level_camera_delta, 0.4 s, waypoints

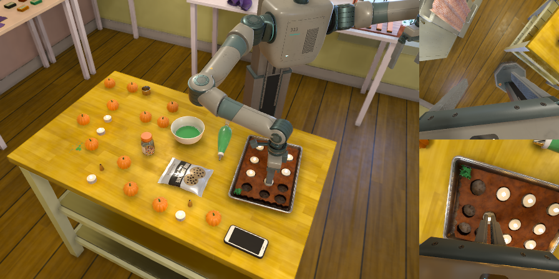R 256 1038 824, 0 100 0, 20 0 98, 9. L 845 752 1235, 0 100 0, -95 0 -32, 128. Base. Camera 1075, 1 71 71, 100 -2 0

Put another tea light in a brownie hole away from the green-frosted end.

R500502500500500500513 L500500500500500500500 B500500500
